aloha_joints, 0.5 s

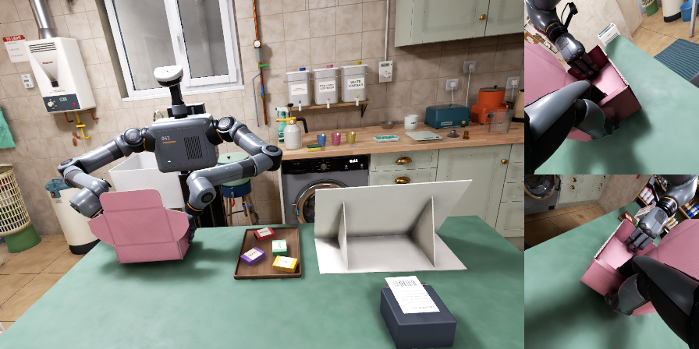R joints 37 68 -43 113 97 -62 -44, 508 -177 41, 1 -3 -100, 9 100 -3, 3, tips 17 40 121, 25 59 124, 6 60 124, -14 60 121. L joints 52 50 -54 104 92 -65 -39, 524 46 41, 0 4 -100, 7 100 4, 3, tips 17 -39 122, 25 -58 124, 6 -59 122, -14 -60 120. Torso joints 660. Base. Camera 1459 338 614, -94 1 -35, 5 99 -10
[0.901, 0.864, -0.951, 1.820, 1.598, -1.138, -0.681, 0.04, 0.017, -0.039, 0.122, 0.025, -0.058, 0.124, 0.006, -0.059, 0.122, -0.014, -0.060, 0.120, 0.652, 1.190, -0.757, 1.971, 1.696, -1.086, -0.766, 0.03, 0.017, 0.040, 0.121, 0.025, 0.059, 0.124, 0.006, 0.060, 0.124, -0.014, 0.060, 0.121, 0.660, 0.000, 0.000, 0.000]

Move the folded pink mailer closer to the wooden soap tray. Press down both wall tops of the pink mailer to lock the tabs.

[0.905, 0.873, -0.905, 1.659, 1.660, -1.170, -0.798, 0.00, 0.022, -0.066, 0.109, 0.024, -0.040, 0.116, 0.006, -0.048, 0.116, -0.015, -0.057, 0.119, 0.820, 0.953, -0.833, 1.719, 1.648, -1.171, -0.812, 0.00, 0.022, 0.070, 0.105, 0.023, 0.038, 0.115, 0.006, 0.050, 0.119, -0.014, 0.055, 0.119, 0.660, 0.000, 0.000, 0.000]
